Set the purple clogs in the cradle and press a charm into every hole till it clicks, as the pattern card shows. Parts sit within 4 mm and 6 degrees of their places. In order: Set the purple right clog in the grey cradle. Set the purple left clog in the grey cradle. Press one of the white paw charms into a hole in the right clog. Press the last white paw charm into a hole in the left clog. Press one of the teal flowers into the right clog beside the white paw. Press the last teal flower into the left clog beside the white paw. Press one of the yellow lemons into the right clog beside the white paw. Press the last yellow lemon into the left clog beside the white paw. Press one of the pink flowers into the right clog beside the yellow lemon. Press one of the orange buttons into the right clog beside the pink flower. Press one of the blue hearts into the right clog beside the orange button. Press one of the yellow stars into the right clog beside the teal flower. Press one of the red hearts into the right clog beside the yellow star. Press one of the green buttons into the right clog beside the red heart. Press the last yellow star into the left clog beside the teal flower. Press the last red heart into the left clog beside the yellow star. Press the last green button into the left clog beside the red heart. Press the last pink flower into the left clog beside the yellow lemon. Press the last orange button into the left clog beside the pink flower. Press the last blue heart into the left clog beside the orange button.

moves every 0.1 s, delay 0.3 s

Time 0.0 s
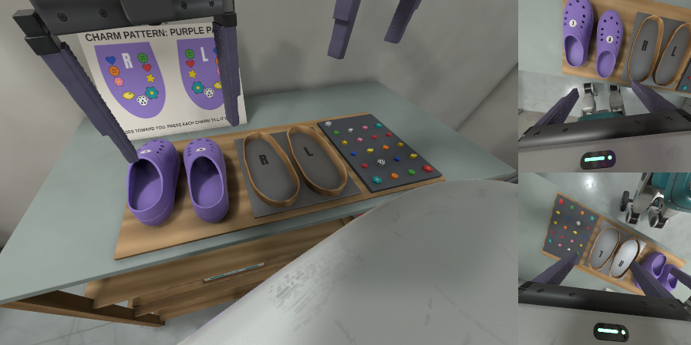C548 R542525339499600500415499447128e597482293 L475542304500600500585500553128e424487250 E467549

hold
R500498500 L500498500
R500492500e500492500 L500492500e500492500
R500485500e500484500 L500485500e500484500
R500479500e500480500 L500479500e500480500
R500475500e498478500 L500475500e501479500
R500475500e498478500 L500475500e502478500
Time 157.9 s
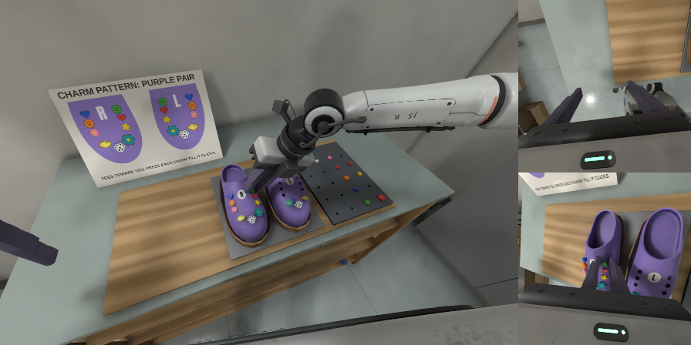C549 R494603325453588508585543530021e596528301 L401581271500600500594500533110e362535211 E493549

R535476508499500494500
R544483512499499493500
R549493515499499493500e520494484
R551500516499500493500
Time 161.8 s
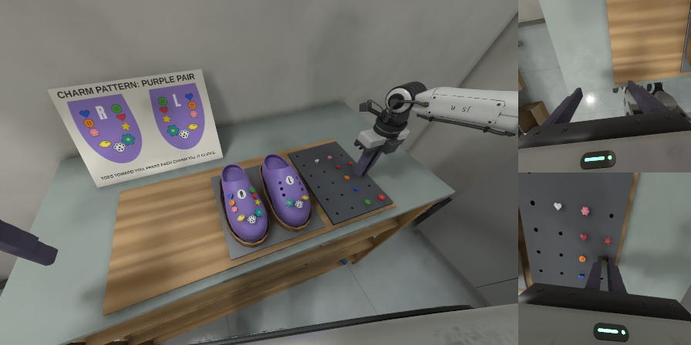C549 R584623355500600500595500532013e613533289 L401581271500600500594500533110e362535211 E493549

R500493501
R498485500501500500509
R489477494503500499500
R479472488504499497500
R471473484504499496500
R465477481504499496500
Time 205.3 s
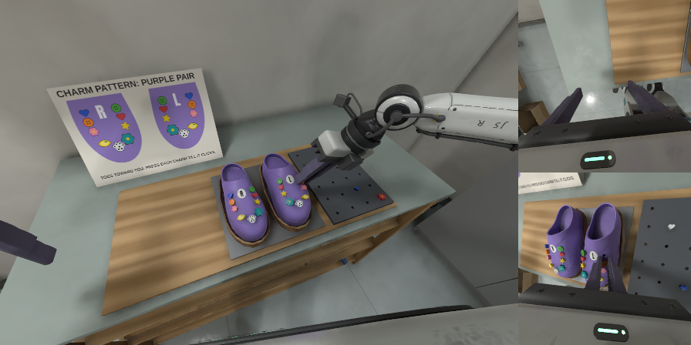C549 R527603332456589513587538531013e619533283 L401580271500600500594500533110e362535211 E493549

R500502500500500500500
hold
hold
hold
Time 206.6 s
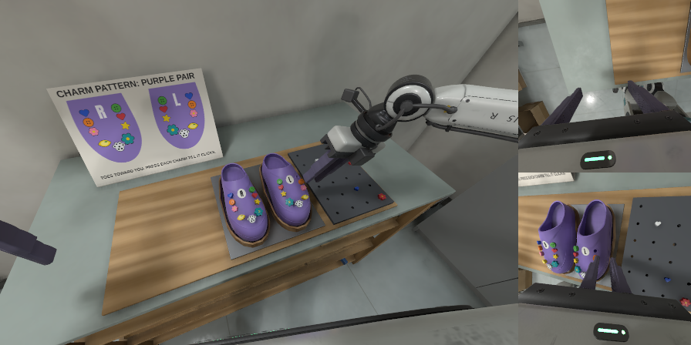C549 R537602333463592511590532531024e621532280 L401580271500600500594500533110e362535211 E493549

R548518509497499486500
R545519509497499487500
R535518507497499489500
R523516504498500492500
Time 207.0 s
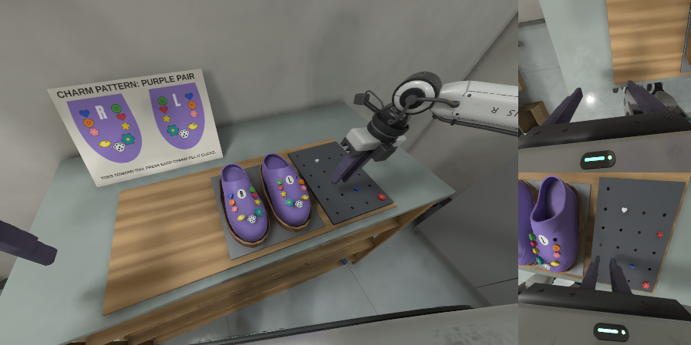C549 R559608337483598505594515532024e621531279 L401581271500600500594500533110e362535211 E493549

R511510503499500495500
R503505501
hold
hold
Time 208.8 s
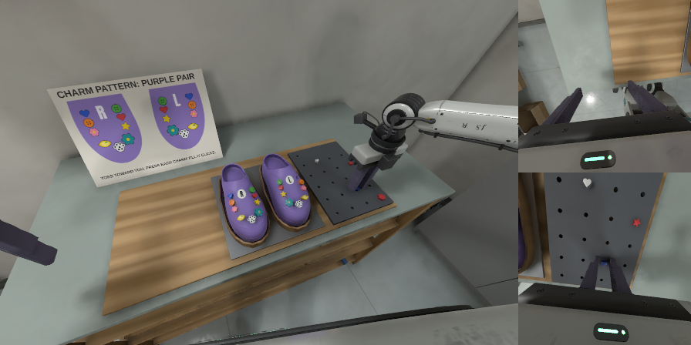C549 R575623340500600500595500532024e619535283 L401581271500600500594500533110e362535211 E493549

hold
hold
hold
hold
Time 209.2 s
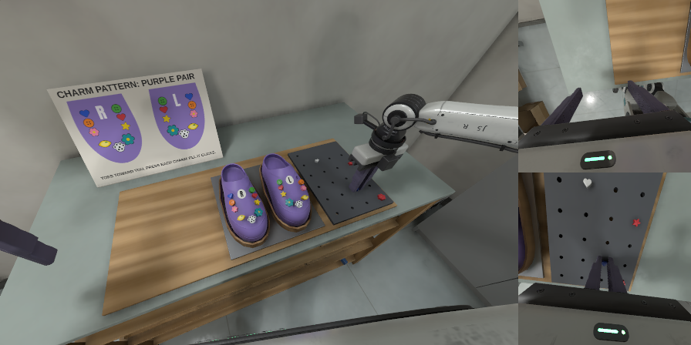C549 R575623340500600500595499532013e619535282 L401581271500600500594500533110e362535211 E493549

R499493500500500501500
R496486500500500502509
R485479498501501506500e502492497
R472474496501501510500
R462471495502501513500
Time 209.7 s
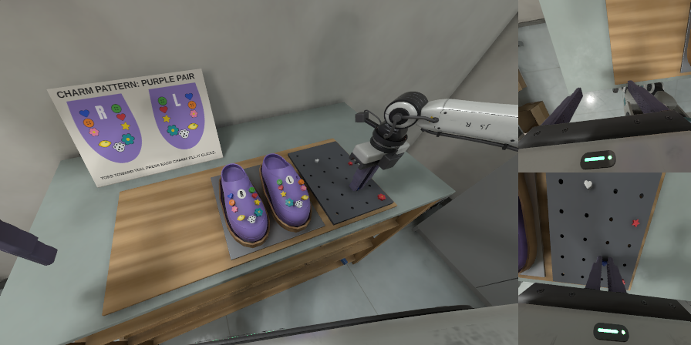C549 R575620340499600501595501532013e620534282 L401581271500600500594500533110e362535211 E493549

R455471495503501514500
R452472494502501515500
R451474494502501515500
R452476494502501515500
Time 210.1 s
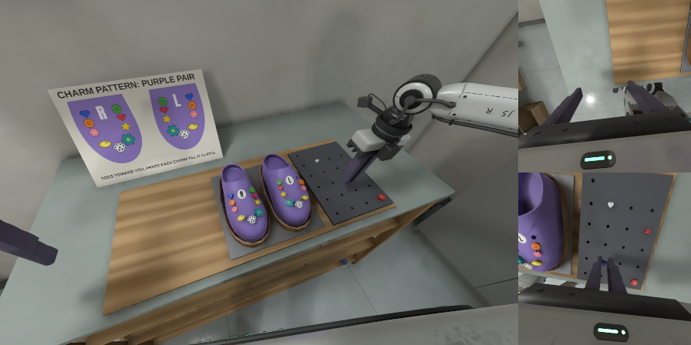C549 R559608338481598505594516531013e621531280 L401581271500600500594500533110e362535211 E493549

R454479494502501515500e498497502
R461486496502501512500
R471492498501501509500
R484498499
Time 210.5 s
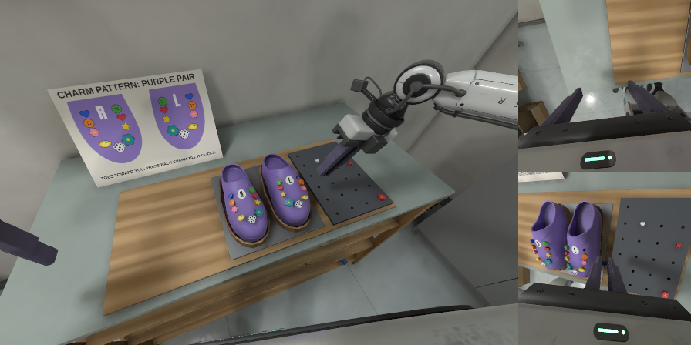C549 R538597336460591508588536530013e621531280 L401581271500600500594500533110e362535211 E493549

hold
R499502500501500500500
hold
hold
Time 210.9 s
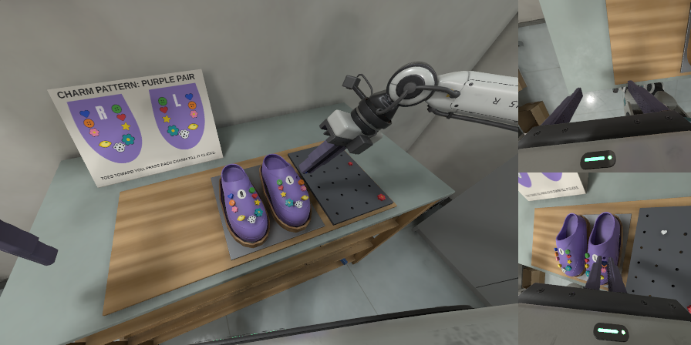C549 R529595335453588509586542530013e620531282 L401581271500600500594500533110e362535211 E493549

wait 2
R497506501500500500490
R494511502
R493512502
R493511502
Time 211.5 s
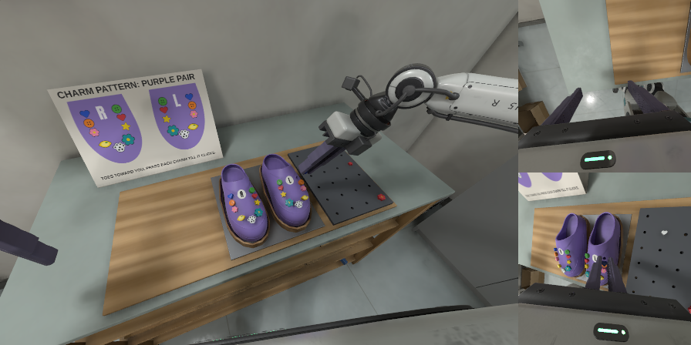C549 R529596335453588510586542530013e619531282 L401581271500600500594500533110e362535211 E493549

R494511501
R495509501
R496506501
hold
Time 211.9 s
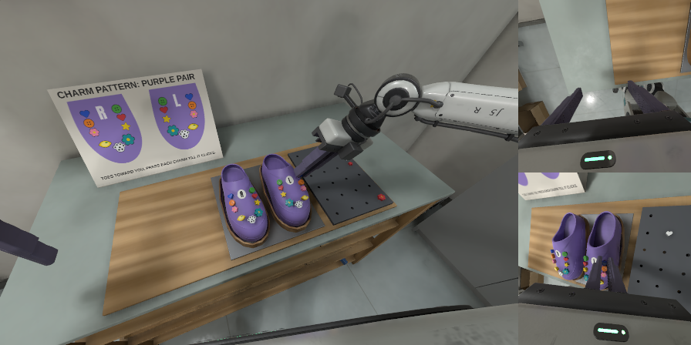C549 R526601336453588510586542530013e617533285 L401581271500600500594500533110e362535211 E493549

hold
R496508501
R494510501
R494510501
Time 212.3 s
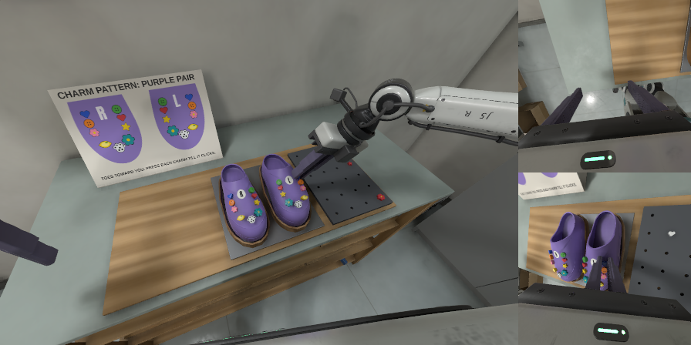C549 R525602337453588510586542530013e617533285 L401581271500600500594500533110e362535211 E493549

R495509501
R498503500
R501497499
R502495499
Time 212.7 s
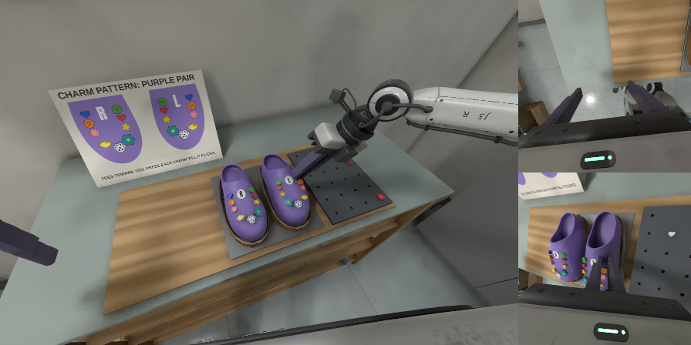C549 R525602337453588510586542530013e616533286 L401581271500600500594500533110e362535211 E493549

R502495499
hold
hold
hold
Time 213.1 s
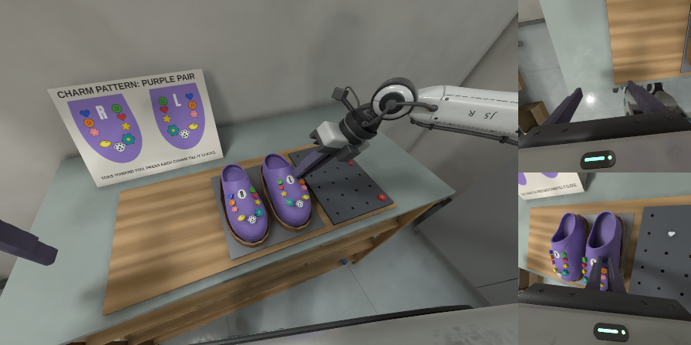C549 R526601336453588510586542530013e618533284 L401581271500600500594500533110e362535211 E493549

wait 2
R500503501
R499506501
hold
R500502500500500500510
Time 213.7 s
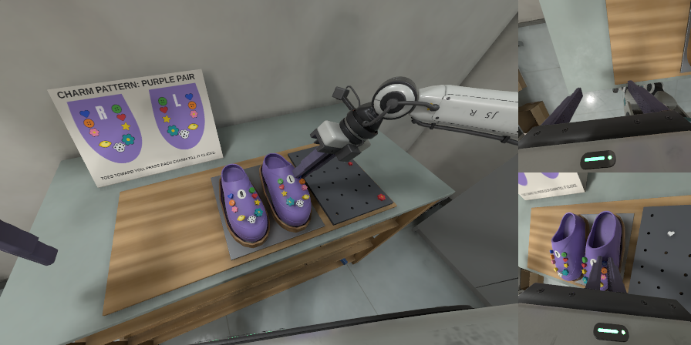C549 R526601336453588510586542530013e618533284 L401581271500600500594500533110e362535211 E493549

R500501500500500500508
hold
hold
hold
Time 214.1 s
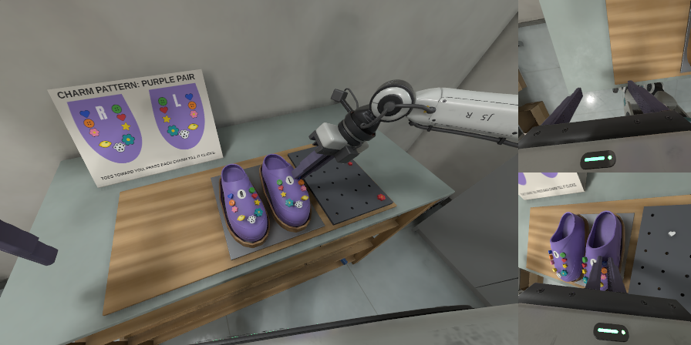C549 R526602336453588510585542530013e617534285 L401581271500600500594500533110e362535211 E493549

R500500500
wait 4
R503494499
R505488498500500500540
R500485493500500499540
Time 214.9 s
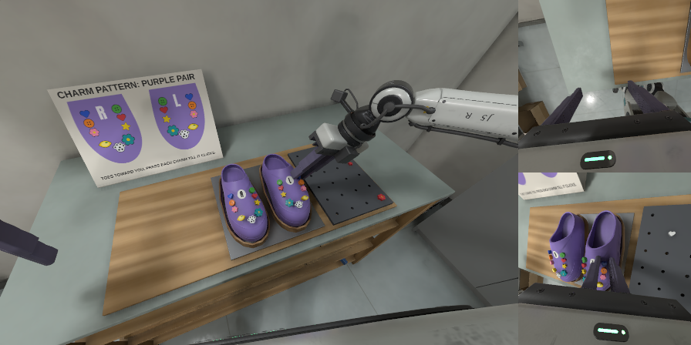C549 R526602336453588510585542530021e617534285 L401581271500600500594500533110e362535211 E493549

R492485487499499497540
R484486483498499491540e485483515
R480487479497499486540e472477525
R479488478497498483540e465476528
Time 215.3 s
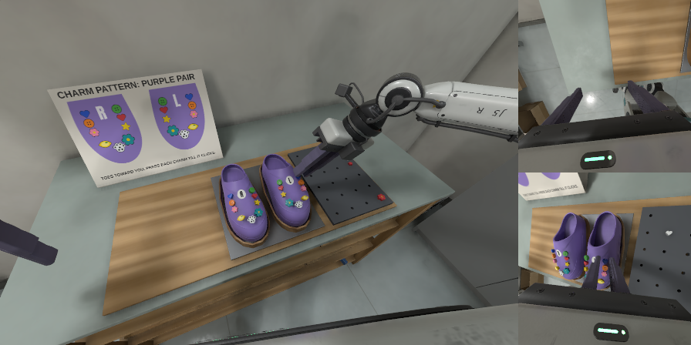C549 R526597334454588510586541530026e618531284 L401581271500600500594500533110e362535211 E493549

R479488478497498483540e458475528
R479487479497498483540e454474525
R480486479497498484540
R483486482497499486527
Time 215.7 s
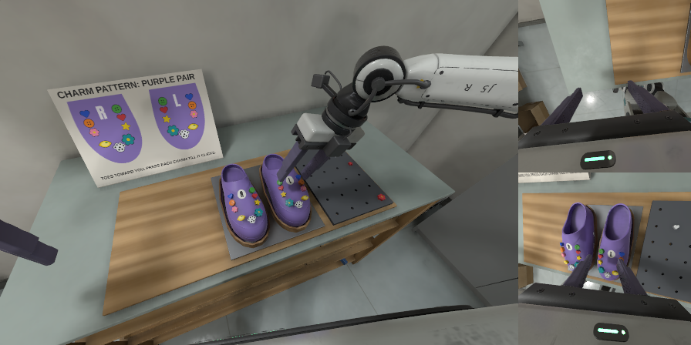C549 R519592326470595506591526531061e608523293 L401581271500600500594500533110e362535211 E493549

R487487486498499490500
R493491492499499494500
R498496497
hold
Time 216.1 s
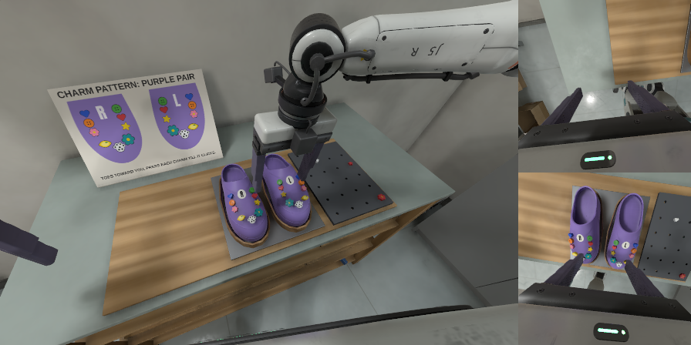C549 R510586317494600501595505532109e588513302 L401581271500600500594500533110e362535211 E493549

R500500500499500500500
hold
hold
hold
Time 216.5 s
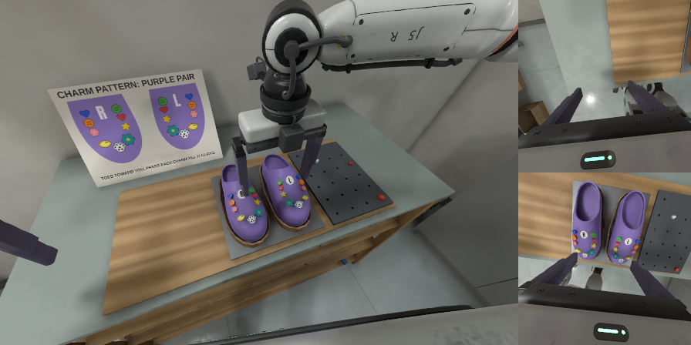C549 R508584315500600500594500533128e582510303 L401581271500600500594500533110e362535211 E493549

hold
hold
hold
hold
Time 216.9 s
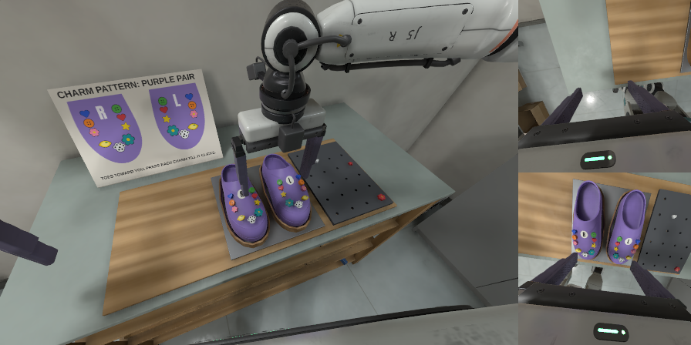C549 R508584315500600500594500533128e582510303 L401581271500600500594500533110e362535211 E493549

hold
hold
hold
hold
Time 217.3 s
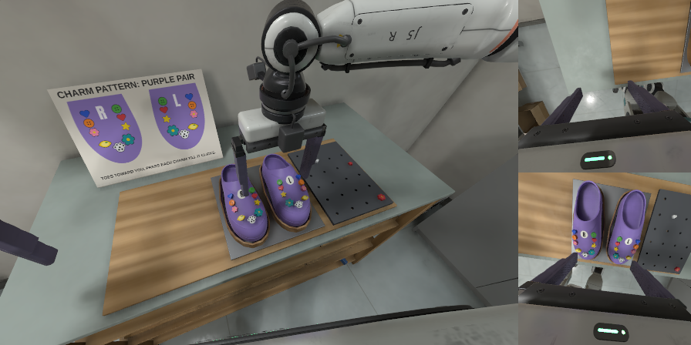C549 R508584315500600500594500533128e582510303 L401581271500600500594500533110e362535211 E493549

hold
hold
hold
hold
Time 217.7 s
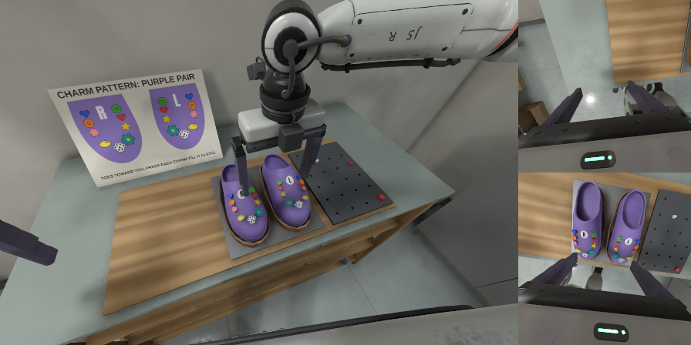C549 R508584315500600500594500533128e582510303 L401581271500600500594500533110e362535211 E493549

done
